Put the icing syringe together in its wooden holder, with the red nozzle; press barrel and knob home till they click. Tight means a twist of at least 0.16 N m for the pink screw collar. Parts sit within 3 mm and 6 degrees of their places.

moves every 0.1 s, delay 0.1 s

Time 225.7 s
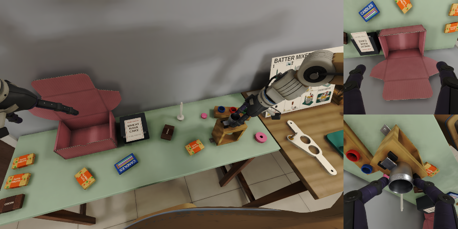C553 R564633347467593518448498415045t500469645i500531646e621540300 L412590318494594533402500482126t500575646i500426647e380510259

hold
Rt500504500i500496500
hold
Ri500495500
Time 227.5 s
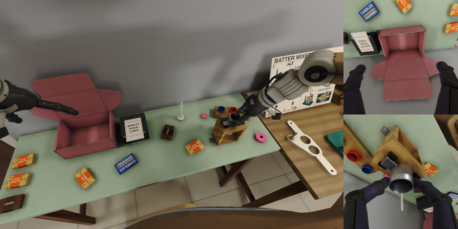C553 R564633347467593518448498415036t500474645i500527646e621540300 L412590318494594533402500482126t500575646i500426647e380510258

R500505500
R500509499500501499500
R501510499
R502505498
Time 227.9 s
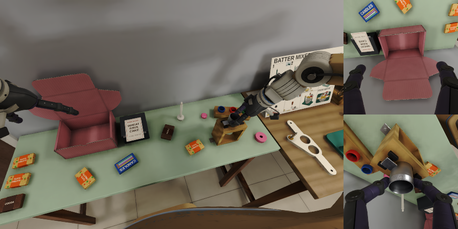C553 R564634349467593519447498415036t500474645i500527645e621541302 L412590318494594533402500482126t500575646i500426647e380510259

R502500497
R502500498
R502500498
hold
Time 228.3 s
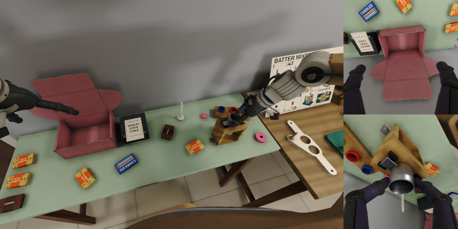C553 R564634348468593518447498415035t500475645i500527645e621540301 L412590318494594533402500482126t500575646i500426647e380510259

hold
R501499499t500526490i500461482
R500498499t500509497i500485496
Rt500499500i500501500
Rt500497500i500503500
Rt500497500i500503500
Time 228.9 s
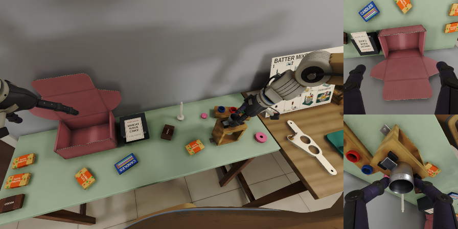C553 R564634348468593518447498415038t500473645i500528646e620540301 L412590318494594533402500482126t500575646i500426647e380510259

Ri500501500
hold
hold
R500497497
R501496496t500503501i500496500
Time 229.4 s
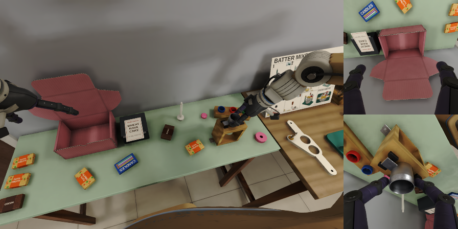C553 R564634348468593518447498415044t500470645i500531646e620540301 L412590318494594533402500482126t500575646i500426647e380510259

R501496497
Rt500498501i500496501
Rt500505499i500491498
Rt500520493i500471489
Rt500533486i500456477
Rt500535484i500452473
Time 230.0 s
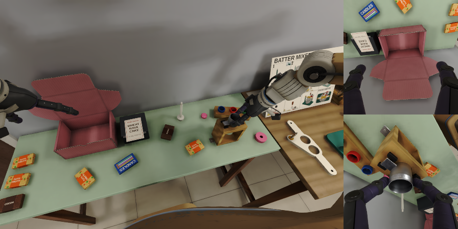C553 R564633347468593518447498415039t500472646i500527646e621540300 L412590318494594533402500482126t500575646i500426647e380510259

Rt500535483i500451472
Rt500535484
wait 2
R500497498
hold
R500497499
hold
R500500498
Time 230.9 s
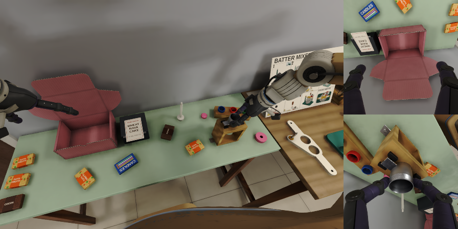C553 R564633347468593518447498415036t500474645i500527646e621540300 L412590317494594533402500482126t500575646i500426647e380510258

R500504498
R500507498
R501509498
R501505498
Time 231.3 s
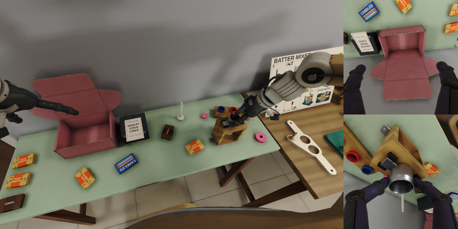C553 R564634348468593519447499415036t500474645i500527646e621541301 L412590318494594533402500482126t500575646i500426647e380510259

R501498498
R501497498500499500500
hold
hold
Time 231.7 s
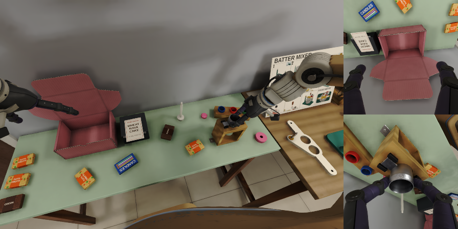C553 R564635347467593518448498415036t500474645i500527646e621541301 L412590318494594533402500482126t500575646i500426647e380510258

hold
Rt500527489i500461482
Rt500509497i500485496
R500497498t500499500i500501500
Rt500497500i500503500
Rt500496500i500504500
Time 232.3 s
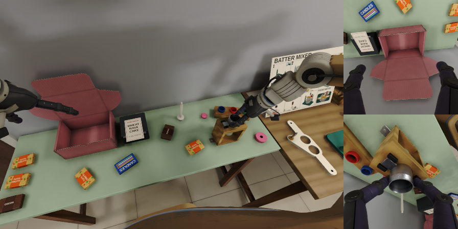C553 R564634347467593518448498415040t500471645i500529646e621541301 L412590318494594533402500482126t500575646i500426647e380510258

Rt500493500i500507500
Rt500493500
Rt500496501
hold
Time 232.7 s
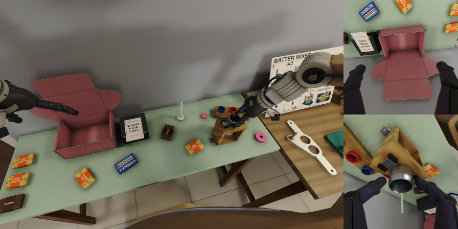C553 R564634347467593518448498415054t500464645i500535646e621541301 L412590318494594533402500482126t500575646i500426647e380510259

hold
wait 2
R503488497t500503500i500496500
R507479497500502500500t500510498i500486498
R511476508499507499500t500504499i500494499
